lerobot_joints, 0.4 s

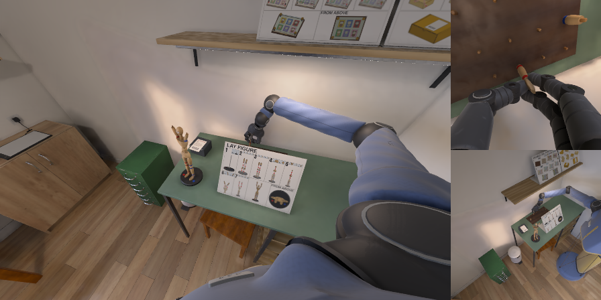R joints 57 62 -61 96 -72 -28 85, 825 -522 83, 37 -7 -93, 82 49 29, 0, tips 0 -7 174, 15 12 178, -15 2 174. Torso joints 860. Base. Head -22 44. Camera 133 -40 780, 67 -27 -69, -38 -93 0
{"j1.pos": 56.9, "j2.pos": 62.2, "j3.pos": -60.7, "j4.pos": 96.4, "j5.pos": -72.1, "j6.pos": -28.4, "j7.pos": 85.0, "grip.pos": 0, "thumb_x.pos": 0.0, "thumb_y.pos": -6.9, "thumb_z.pos": 174.4, "index_x.pos": 15.2, "index_y.pos": 11.9, "index_z.pos": 178.2, "middle_x.pos": -15.2, "middle_y.pos": 1.6, "middle_z.pos": 174.3, "t1.pos": 859.9, "forward.pos": 0.0, "left.pos": 0.0, "turn_left.pos": 0.0, "pan.pos": -22.2, "tilt.pos": 43.6}

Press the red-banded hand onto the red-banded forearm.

{"j1.pos": 56.3, "j2.pos": 62.1, "j3.pos": -60.9, "j4.pos": 96.2, "j5.pos": -71.3, "j6.pos": -28.7, "j7.pos": 84.5, "grip.pos": 0, "thumb_x.pos": 0.0, "thumb_y.pos": 16.6, "thumb_z.pos": 160.7, "index_x.pos": 15.2, "index_y.pos": -12.8, "index_z.pos": 166.7, "middle_x.pos": -15.2, "middle_y.pos": -10.4, "middle_z.pos": 168.1, "t1.pos": 859.9, "forward.pos": -0.2, "left.pos": -0.2, "turn_left.pos": 0.0, "pan.pos": -22.2, "tilt.pos": 43.5}
